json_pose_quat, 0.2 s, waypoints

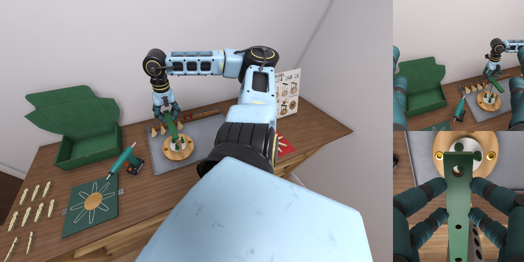R 394 -389 260, -1 0 -100, -65 -76 1, 21, tips 19 -18 130, 19 19 130, -19 18 130, -19 -19 130. L 349 135 685, 47 -88 -7, -88 -47 -1, 112, tips 19 66 131, 19 -66 131, -19 -66 131, -19 66 131. Base. Head -63 49. Camera 89 -70 655, 30 -58 -76, -89 -46 0
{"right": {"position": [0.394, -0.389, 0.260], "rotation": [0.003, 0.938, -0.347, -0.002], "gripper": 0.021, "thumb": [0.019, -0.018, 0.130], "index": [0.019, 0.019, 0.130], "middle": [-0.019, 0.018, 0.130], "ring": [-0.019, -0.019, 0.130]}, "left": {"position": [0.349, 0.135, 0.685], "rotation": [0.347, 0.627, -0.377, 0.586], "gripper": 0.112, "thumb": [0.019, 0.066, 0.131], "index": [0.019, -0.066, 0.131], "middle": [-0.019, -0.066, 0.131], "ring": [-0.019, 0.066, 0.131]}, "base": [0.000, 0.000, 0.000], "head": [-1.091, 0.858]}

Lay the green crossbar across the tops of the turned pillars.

{"right": {"position": [0.405, -0.418, 0.257], "rotation": [0.002, 0.939, -0.343, 0.003], "gripper": 0.006, "thumb": [0.019, -0.011, 0.128], "index": [0.019, 0.004, 0.124], "middle": [-0.019, 0.005, 0.126], "ring": [-0.019, -0.005, 0.125]}}
